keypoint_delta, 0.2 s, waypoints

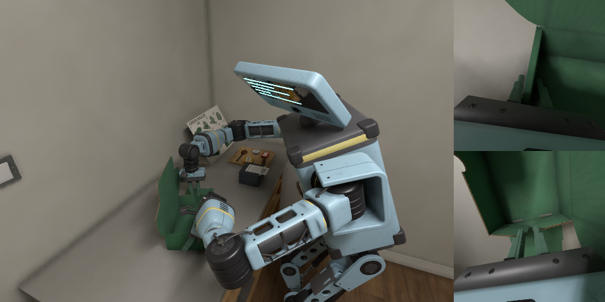R -161 677 934, 7 99 -13, -100 7 2, 19. L -171 729 674, -54 83 -15, 3 20 98, 22. Base. Camera 754, -1 44 90, 100 2 0

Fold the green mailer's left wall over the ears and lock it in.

R498515500507498500499500500 L500521500493496501494493493 B500500500
